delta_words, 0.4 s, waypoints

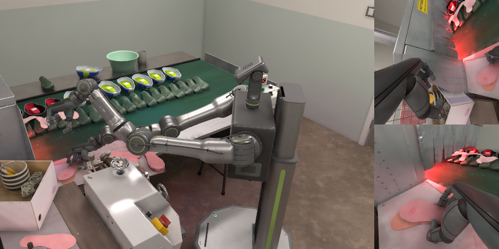R -556 1104 1400, -29 80 -53, -88 0 48, 28, tips 21 24 129, 20 86 130, 7 53 74, -12 51 66, -26 50 60. L -557 809 1292, -20 85 -49, 93 0 -38, 36, tips 17 -19 135, 18 -93 136, 7 -52 88, -12 -48 78, -25 -46 71. Camera 1113, 1 51 86, 100 -2 0

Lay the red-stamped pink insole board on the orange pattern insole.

R left 1 up 27 away 3 ccw 1 open 1t500499500i500501500m500499501r500501501l501499501 L down 1 open 1t500500500i500500500m500500500r500500500l500500500
